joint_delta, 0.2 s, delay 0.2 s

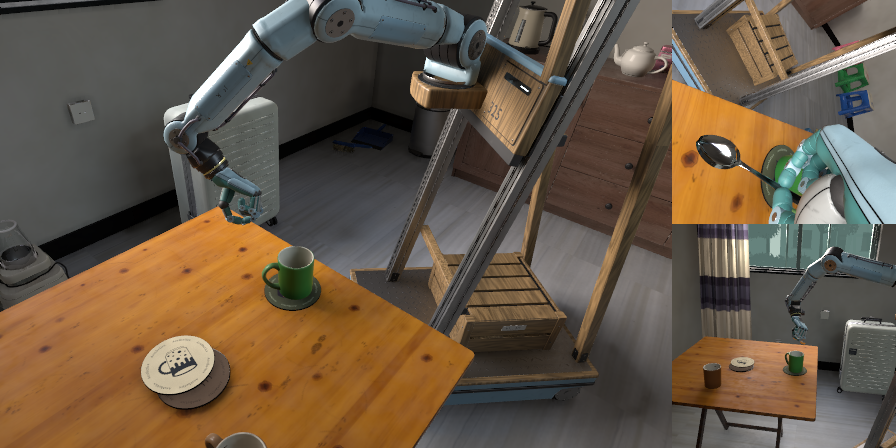R joints -37 72 -28 75 -131 -81 -29, 738 221 747, 0 39 -92, -98 -20 -9, 0, tips 18 37 107, 19 52 107, 7 44 68, -10 42 60, -22 40 55. Torso joints 647. Camera 649 1048 1338, -12 -81 -58, -99 11 6

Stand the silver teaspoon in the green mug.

R556358624758756592343501t501504498i501497498m500500502r500499501l501499501
